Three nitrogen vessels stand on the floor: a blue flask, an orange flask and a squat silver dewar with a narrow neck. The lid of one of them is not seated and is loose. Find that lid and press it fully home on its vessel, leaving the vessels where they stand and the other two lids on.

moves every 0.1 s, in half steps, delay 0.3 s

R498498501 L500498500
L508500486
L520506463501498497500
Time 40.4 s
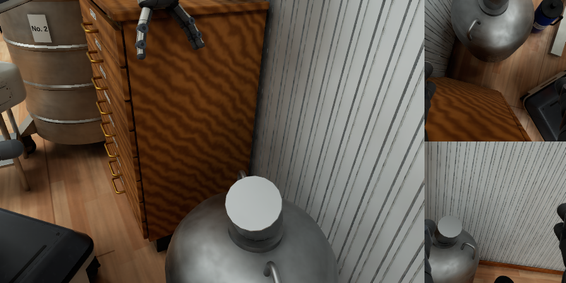C533 R460535296592506539539469413126t500425646i512574647m488574647e385533289 L478553427525590466423498437126t500575645i512426647m488426647e439506444

L535510437503496494500
L547514419505494492500
L554518410503494494500
L554520407502494492500
L555520409504494491500
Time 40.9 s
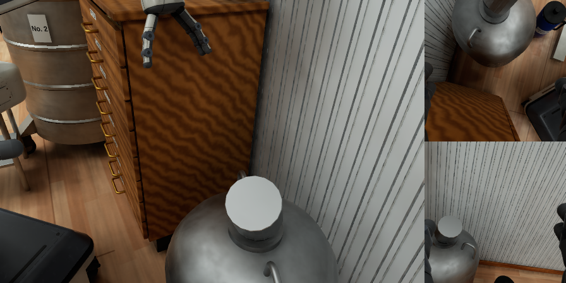C533 R460535296592506539539469413126t500425646i512574647m488574647e385533289 L483555418528590468424501435126t500575645i512426647m488426647e441507438

L554520407504492491500
L555524409502492492500
L555524409502494492500
L555528412504494491500
L555530412504494491500
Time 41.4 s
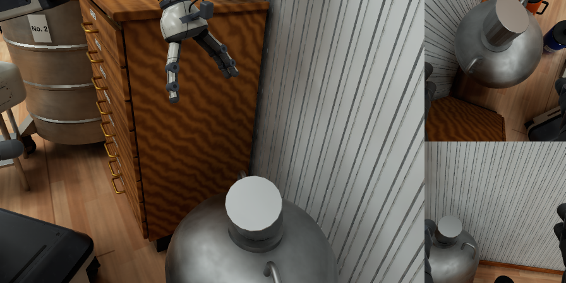C533 R460535296592506539539469413126t500425646i512574647m488574647e385533289 L497560396535589472428507431126t500575645i512426647m488426647e451511416

L554536415504494491500
L555540416504494491500
L551542426502494492500
L544546437503494494500
L534546455501496495500
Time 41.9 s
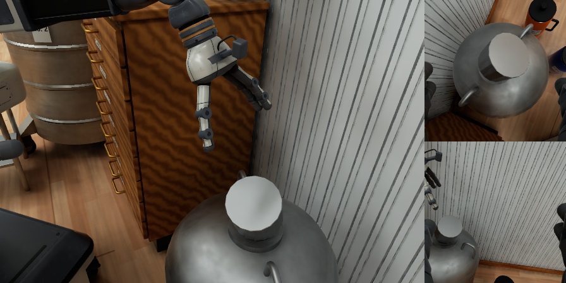C533 R460535296592506539539469413126t500425646i512574647m488574647e385533289 L512569373543587478432515428126t500575645i512426647m488426647e462519394

L524544470501498495500
L515532486
L506514494501498497500
hold
hold
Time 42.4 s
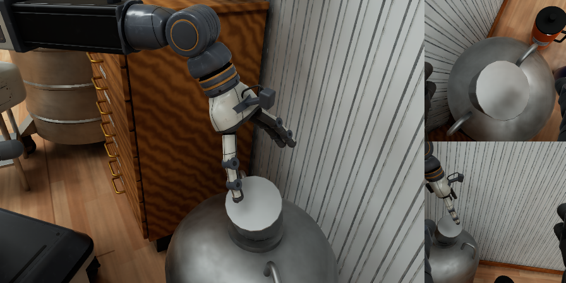C533 R460535296592506539539469413126t500425646i512574647m488574647e385533289 L523582357549585482436521426126t500575645i512426647m488426647e470530379

hold
hold
hold
L498492504
hold
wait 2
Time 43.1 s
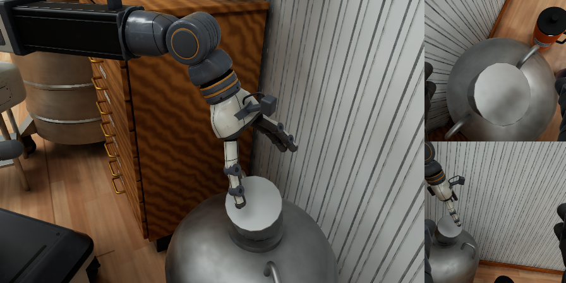C533 R460535296592506539539469413126t500425646i512574647m488574647e385533289 L524583357550585482437521425126t500575645i512426647m488426647e470532378

L494516497507502496500
L486536496515502491500
L484552496522502487500
L487560501525502483500t500498500i500501500m500501500
L490564506525502483500t500492503i500506502m500506502
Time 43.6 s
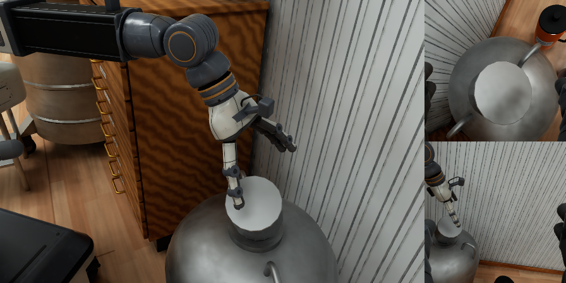C533 R460535296592506539539469413126t500425646i512574647m488574647e385533289 L523584357551585484437523426126t500575645i512426647m488426647e469532378

L495562512524502486500t500497500i500503500m500503500
L500554516519502489500t500491502i500507502m500507502
L505546516510502494500t500478504i500517504m500517504
L505536516503500498500t500498499i500503499m500503499
L506526515
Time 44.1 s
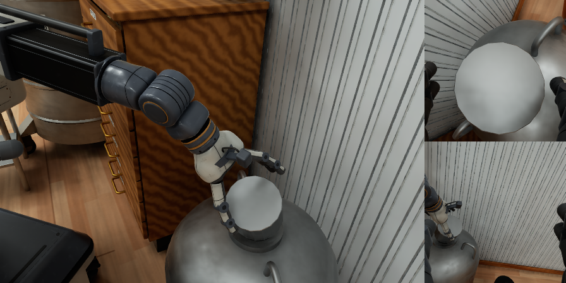C533 R460535296592506539539469413126t500425646i512574647m488574647e385533289 L521601359562578501440548436123t500570647i512430647m488430647e461548371

L503512510t500499500i500501500m500501500
Lt500475501i500518502m500518502
Lt500503499i500498499m500498499
Lt500496500i500504500m500504500
Lt500475499i500521501m500519501
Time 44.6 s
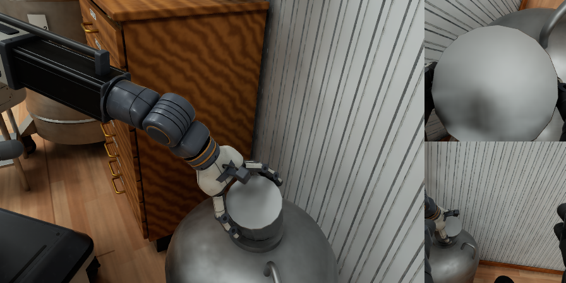C533 R460535296592506539539469413126t500425646i512574647m488574647e385533289 L522608362564577503441551437108t500562648i512437648m488437648e462557372

Lt500449491i500541497m500541497
Lt500449489i500543496m500541496
Lt500449487i500544494m500543494
Lt500448487
hold
L498496501t500449488
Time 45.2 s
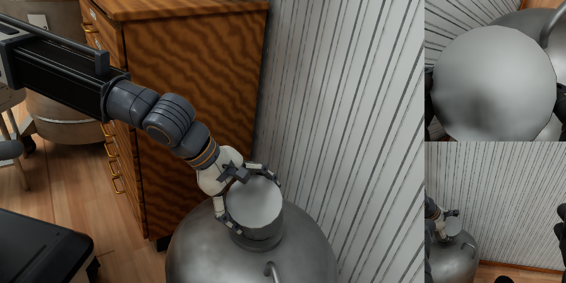C533 R460535296592506539539469413126t500425646i512574647m488574647e385533289 L522608362563577503441551437093t500554647i512444648m488445649e462557372

hold
L501490506492500502500
L506482515480500509500
L509476523471500515500
L512478523468500517500
L510484522468500517500
L510488522468500517500
